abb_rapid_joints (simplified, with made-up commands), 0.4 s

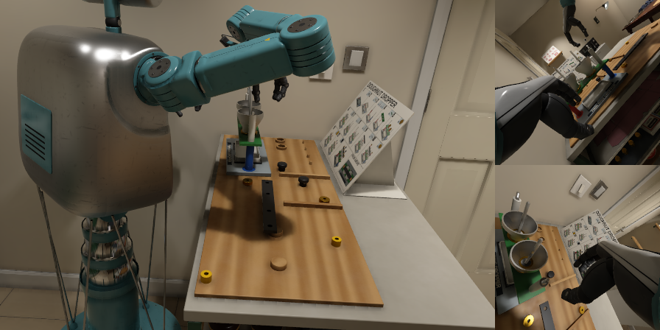R joints 137 60 -104 138 82 -89 87, 404 -234 262, -2 -2 -100, 98 -20 -1, 52, tips 15 13 124, 21 80 125, 4 80 126. L joints 19 22 -4 139 64 -84 -17, 388 103 142, 20 -37 -91, -44 79 -42, 54, tips 15 -12 125, 21 -81 126, 4 -82 125. Torso joints 299. Base. Camera -442 -932 532, 68 61 -41, 69 -72 7
T_ROB_R: MoveAbsJ [137.1,59.7,-103.6,137.5,82.1,-89.4,86.6], v10, fine, tool0;
T_ROB_R: g_MoveTo 52.2;
T_ROB_R: Set_thumb [14.8,12.7,124.5];
T_ROB_R: Set_index [20.7,79.8,125.2];
T_ROB_R: Set_middle [3.8,80.0,125.6];
T_ROB_L: MoveAbsJ [18.6,22.0,-4.4,139.0,63.8,-84.3,-16.9], v10, fine, tool0;
T_ROB_L: g_MoveTo 54.4;
T_ROB_L: Set_thumb [15.3,-12.1,124.6];
T_ROB_L: Set_index [21.1,-81.2,125.8];
T_ROB_L: Set_middle [3.9,-81.8,125.4];
Set_torso [298.6];
Set_base [0.0,0.0,0.0];

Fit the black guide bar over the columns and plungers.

T_ROB_R: MoveAbsJ [132.7,73.1,-103.8,135.9,80.6,-77.7,57.8], v150, fine, tool0;
T_ROB_R: g_MoveTo 52.3;
T_ROB_R: Set_thumb [14.9,13.6,123.6];
T_ROB_R: Set_index [20.7,80.0,125.2];
T_ROB_R: Set_middle [3.8,80.3,124.8];
T_ROB_L: MoveAbsJ [18.7,22.0,-4.5,139.0,63.7,-84.3,-16.9], v10, fine, tool0;
T_ROB_L: Set_thumb [15.6,-12.1,124.6];
T_ROB_L: Set_index [21.1,-81.4,125.8];
T_ROB_L: Set_middle [3.9,-81.8,125.3];
Set_base [0.0,-0.1,0.0];
